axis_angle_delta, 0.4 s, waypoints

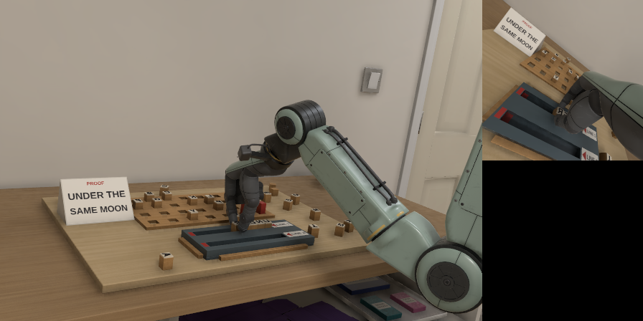R 542 90 54, 3 -1 -100, 99 -15 3, 7, tips 19 38 148, 21 74 150, 8 54 76, -14 52 68. Camera -211 729 398, 75 -62 -22, -61 -78 12

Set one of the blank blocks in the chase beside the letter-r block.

position: 0.0 -0.1 0.4; gripper: 1.6; thumb: 0.0 -0.7 0.1; index: -0.1 0.7 0.0; middle: 0.0 -0.1 0.4; ring: 0.0 -0.1 0.6
